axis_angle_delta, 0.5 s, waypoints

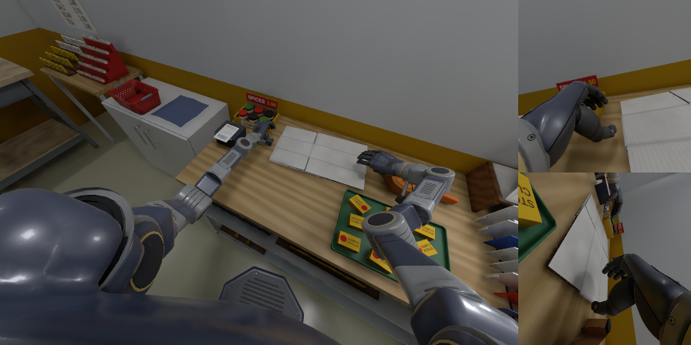R 688 -295 59, 62 7 -78, 20 95 24, 62, tips 15 8 125, 21 86 126, 4 85 125, -12 86 122, -28 88 110. L 760 154 64, 57 -40 -72, -81 -17 -56, 47, tips 15 -16 124, 21 -78 125, 4 -78 125, -12 -79 122, -27 -80 110. Base. Head 17 54. Camera 105 21 655, 56 17 -81, 30 -96 0

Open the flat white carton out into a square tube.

right position: 0.2 0.1 -2.4; rotation: 0.22 -0.63 0.75 0.7; gripper: 6.3; thumb: 0.0 0.0 0.0; index: 0.0 0.0 0.0; middle: 0.0 0.0 0.0; ring: 0.0 -0.1 0.0; little: 0.0 0.0 0.0
left position: -0.1 -0.2 -2.6; rotation: 0.92 0.39 -0.02 0.1; gripper: 4.7; thumb: 0.0 0.0 0.0; index: 0.0 0.0 0.0; middle: 0.0 0.0 0.0; ring: 0.0 0.0 0.0; little: 0.0 0.0 0.0
